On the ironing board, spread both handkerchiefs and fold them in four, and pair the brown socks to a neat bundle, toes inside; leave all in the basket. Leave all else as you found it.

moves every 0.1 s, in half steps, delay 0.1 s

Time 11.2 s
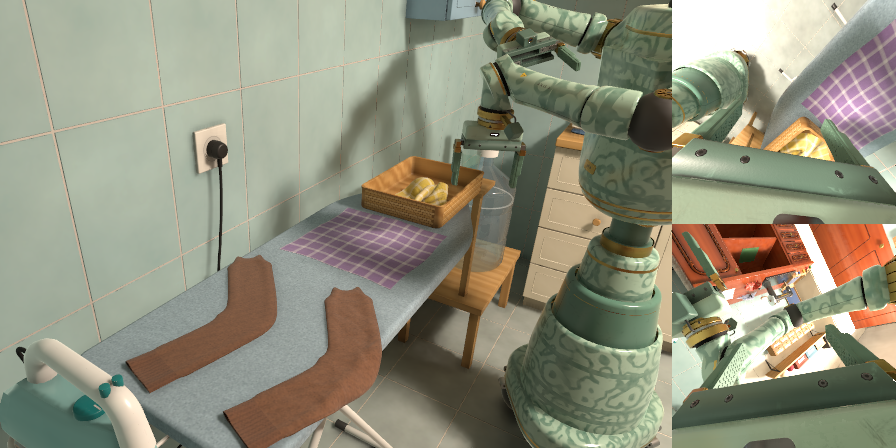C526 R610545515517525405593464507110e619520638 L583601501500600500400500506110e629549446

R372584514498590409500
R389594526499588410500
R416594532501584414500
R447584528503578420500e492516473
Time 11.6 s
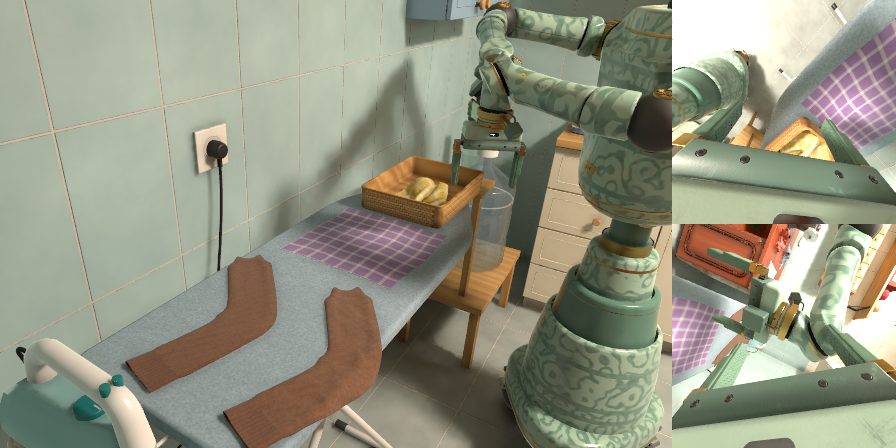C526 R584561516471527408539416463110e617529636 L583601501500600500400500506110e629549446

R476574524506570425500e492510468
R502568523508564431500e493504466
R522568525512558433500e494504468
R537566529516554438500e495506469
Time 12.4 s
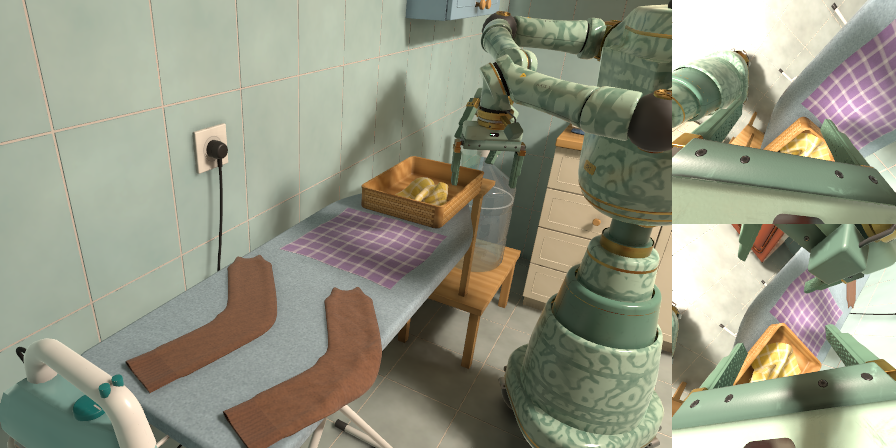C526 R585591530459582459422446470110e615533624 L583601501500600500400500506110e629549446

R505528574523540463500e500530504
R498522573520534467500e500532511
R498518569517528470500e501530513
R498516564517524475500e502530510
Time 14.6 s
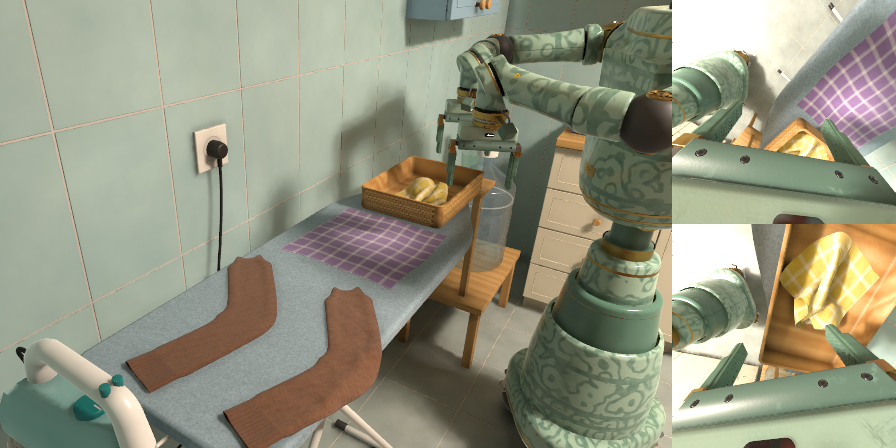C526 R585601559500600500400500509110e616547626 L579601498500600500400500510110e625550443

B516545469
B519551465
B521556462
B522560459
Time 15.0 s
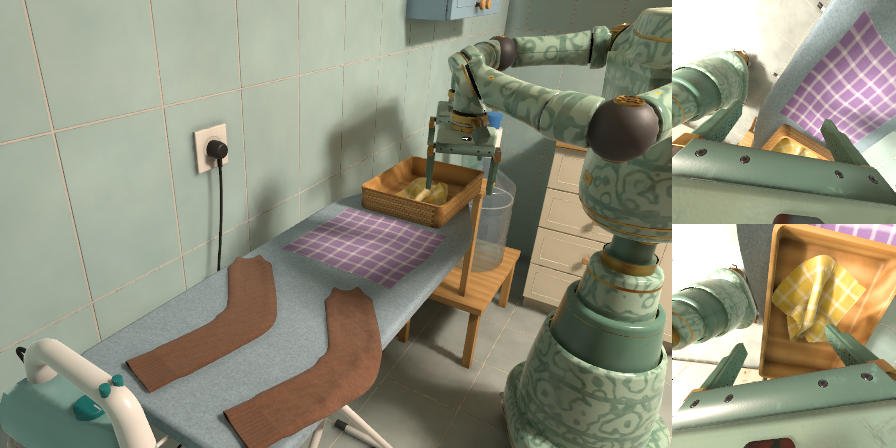C526 R577601551500600500402500519110e615547616 L566601491500600500402500519110e607550432

B524563457
B525565455
B525566455
B525566454
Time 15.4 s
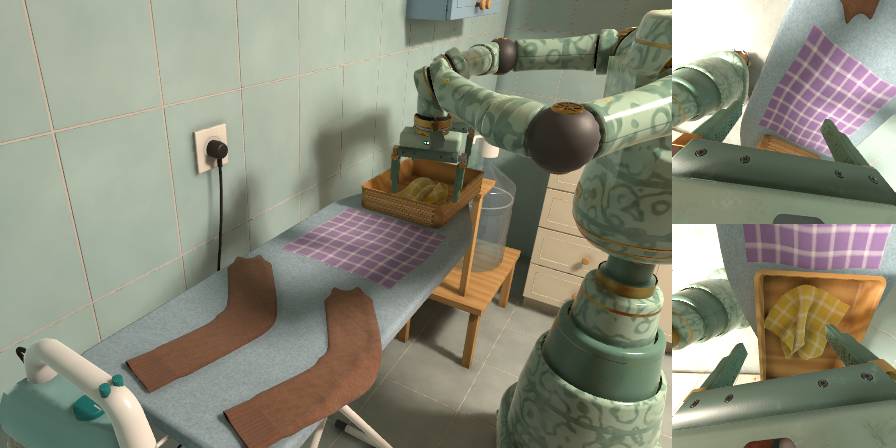C526 R566602541500600500405500531110e611547601 L546601482500600500405500532110e581549419

B525565456
B523562458
B522558460
B520553463
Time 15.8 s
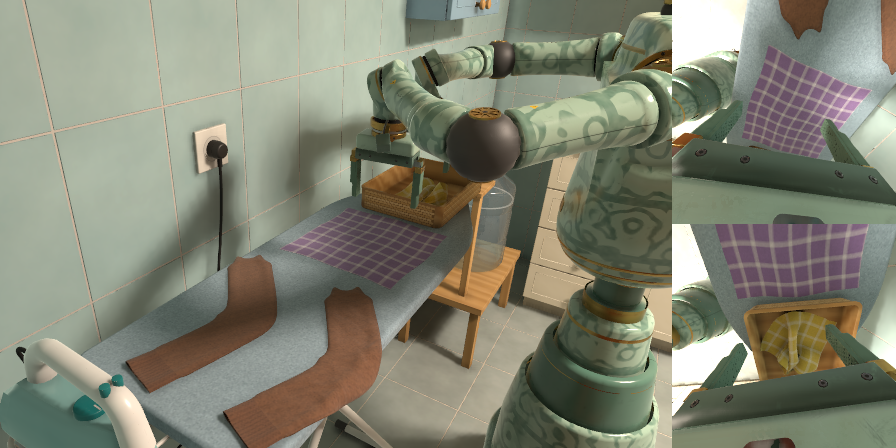C526 R553602532500600500410500543110e606547585 L526601476501600500410500544110e552549409

B517548468
B514541473
B512533477
B509525482
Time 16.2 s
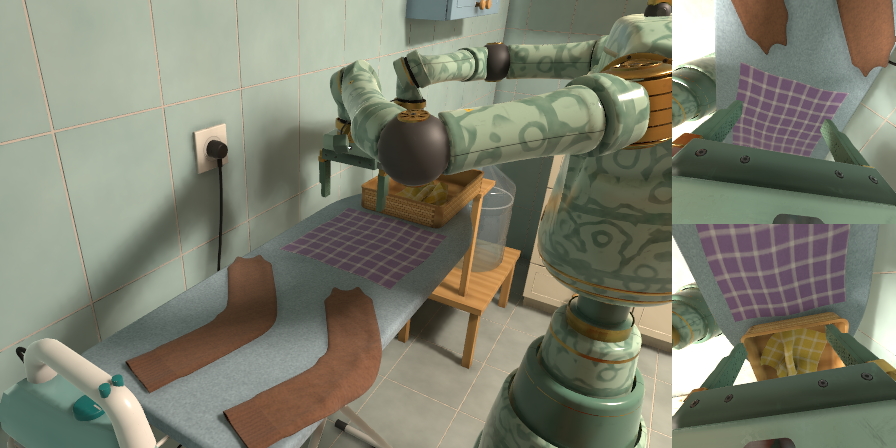C526 R543602527500600500414500552110e600547574 L511601474501600500414500552110e529550405

B506517488
B503509494
hold
hold
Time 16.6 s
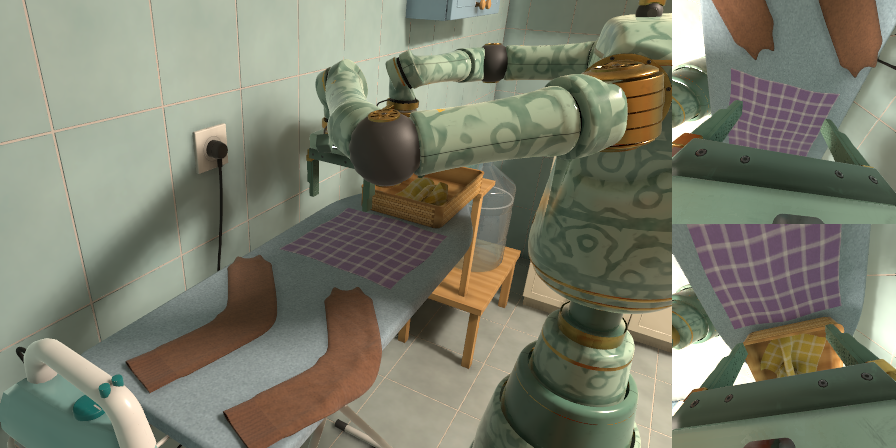C526 R540602526500600500416500554110e598547570 L506601474501600500416501554110e520550404

hold
hold
hold
hold
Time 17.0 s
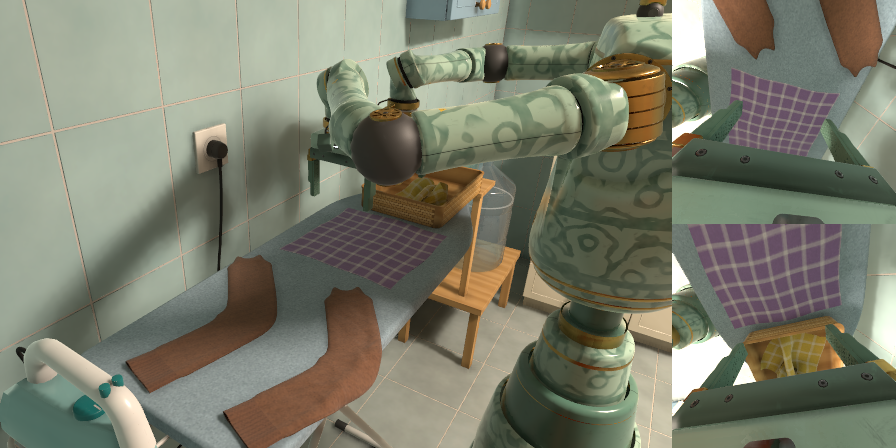C526 R540602526500600500416500554110e598547570 L507601474500600500416500554110e520550404

hold
R501536502500498500460 L499538503500498500460
R500574504500498500460 L497578503500498500460
R501592506500498500460 L495598504500498500460
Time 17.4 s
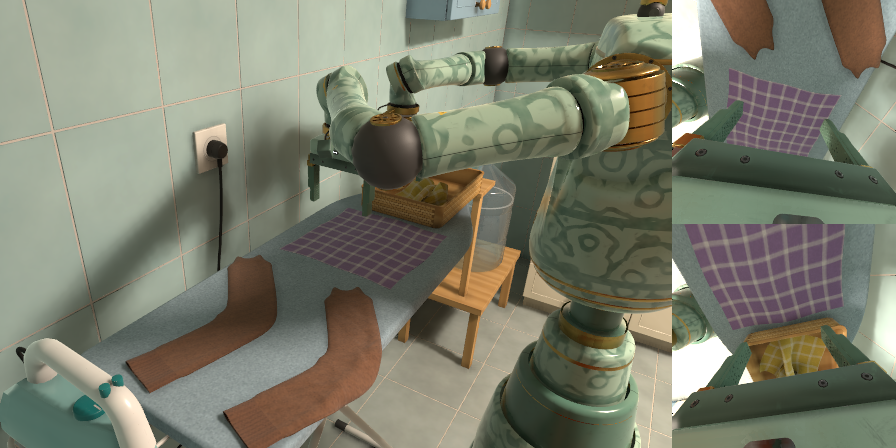C526 R540607526500600500415500553083e598549570 L507607474501600500416501554092e520551404

R501590506500498500470 L494596505501498502463
R502590504 L497594503501496502500
R503586503501498502500 L499590503
R503572501 L499576503
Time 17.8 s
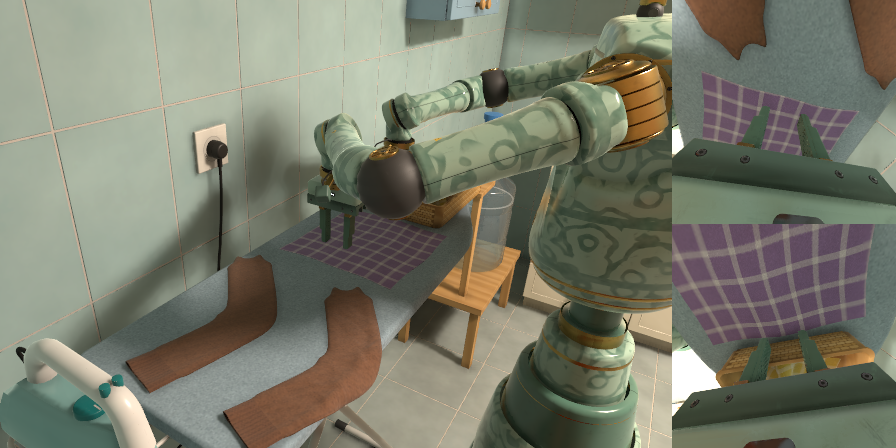C526 R540626527500600500415500553040e600562568 L506627475500600500415501552040e523562406

R501552502 L501558502
R500528500500502500500 L502532499501502502500
R502512499500504500500 L502514499
L499512498500502500500
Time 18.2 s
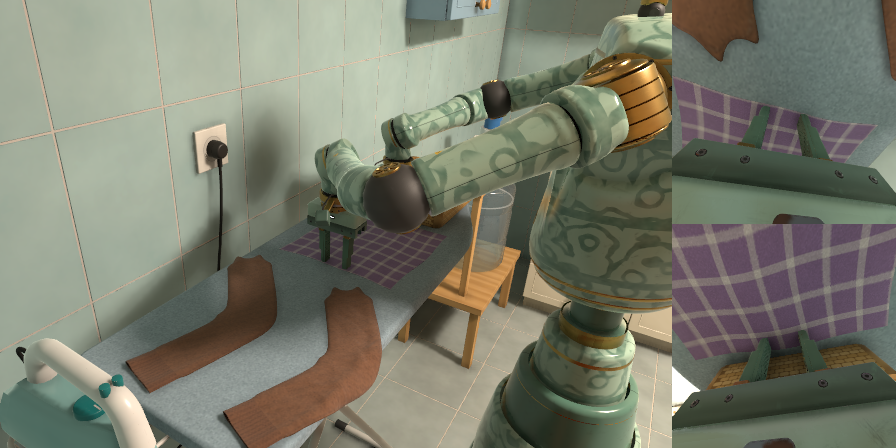C526 R540635527500600500415500553040e601568565 L506637475500600500415500553040e525568408

hold
hold
R502510499500502500490 L499512498501502502490
R502510499500504500490 L499510498501504502490
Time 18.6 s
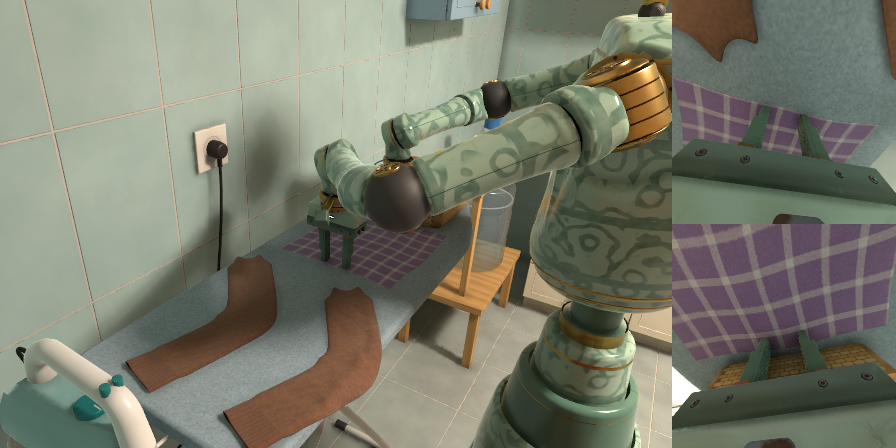C526 R540635527500600500415500553040e601568565 L506637475500600500415500553038e525568408

R500508500500506500490 L499510498500506500490
R498508501500506500490 L499508498500506500490
R498506501500506500490 L497508499501506502490
R500506500500504500490 L497506499501504502490
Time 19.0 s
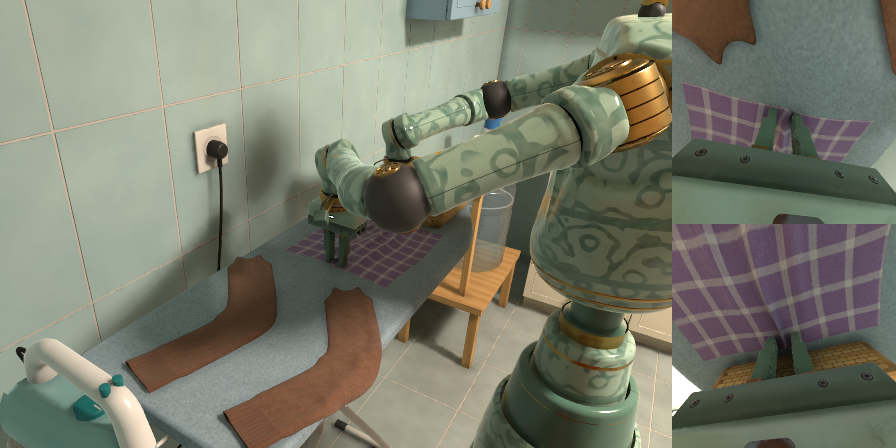C526 R540635527500600500417500556016e601568565 L506637475500600500417500556012e525568408

R500506500500504500492 L499506498500502500494
R500506500500502500495 L499506498500502500494
hold
R501506502500500500495
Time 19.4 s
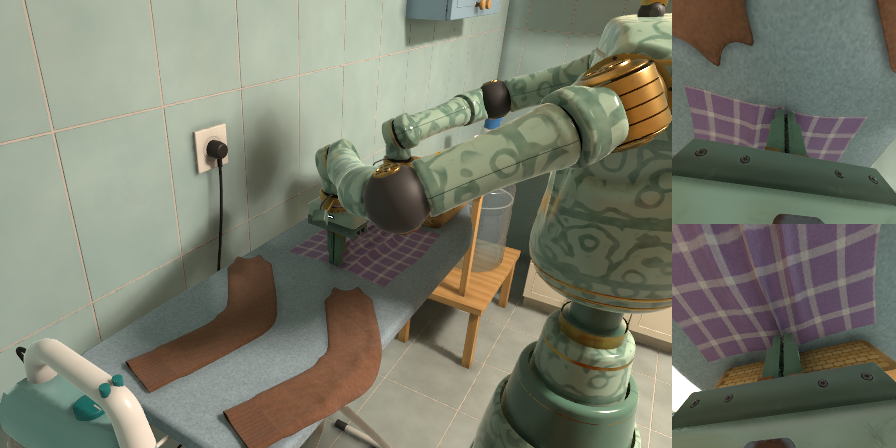C526 R540635527500600500418500558003e601568566 L506637475500600500419500558002e525568408

R501502502 L499502498
R500480500503500501500 L499480498500498500500
R500450500503498503500 L501452497501498502500
R500420500502498504500 L503420497503498503500
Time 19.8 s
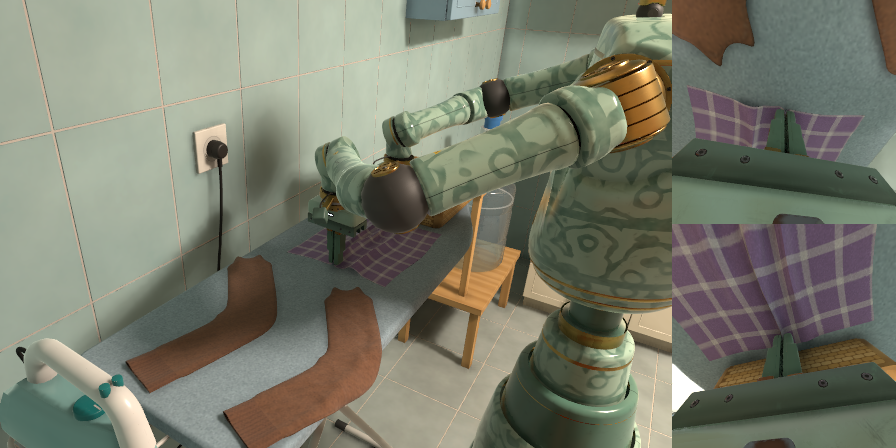C526 R540632527499600501418499557002e601567566 L506634475499600500418499557002e525568407

R502402499502498504500 L505402496504496505500
R501396497503496503500 L503396497
R498396496503496503500 L501394497502498504500
R497396499502498504500 L501394497502498504500
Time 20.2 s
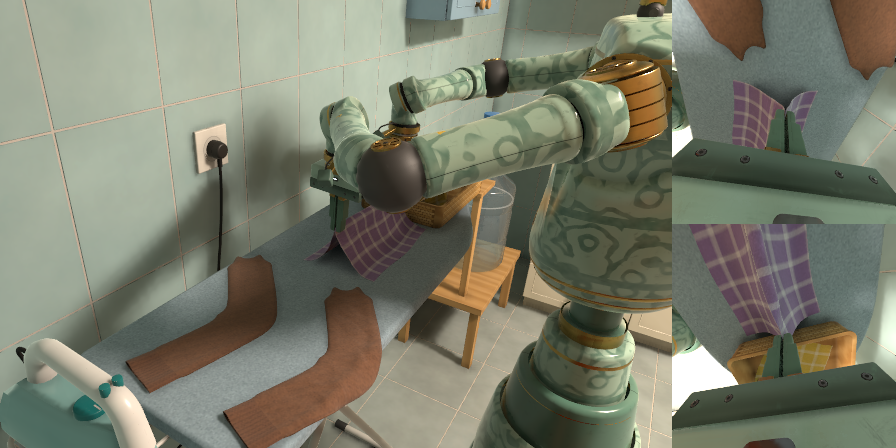C526 R540612527496600503417495555002e600556570 L506614475496600503417495556002e522559403

R499410498501498502500 L502410495
R506480495 L507480492500498500500
R517554488 L516554491499498498500
R534584478499500498500 L532584479
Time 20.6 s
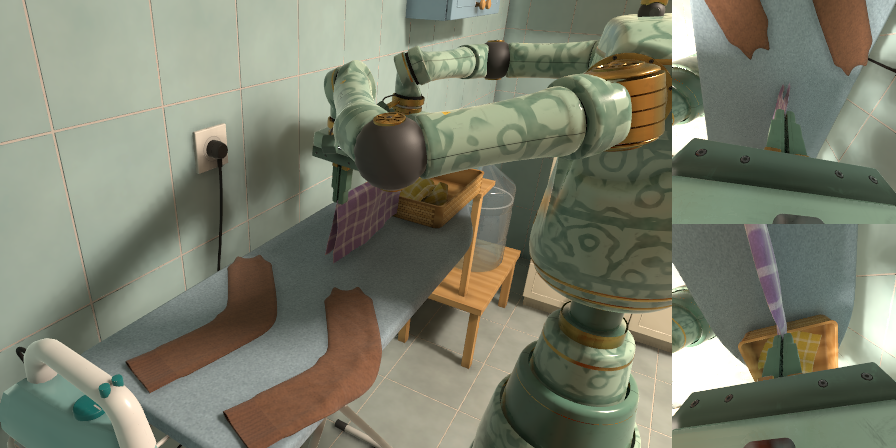C526 R541601526495600503416494554002e599546572 L507603474494600504416493554002e521550401

R552574465498500496500 L551574466498500496500
R568564456 L566564457
R571558453499500498500e516546502 L572560454498500496500
R569558453497500497500 L569558453497500497500
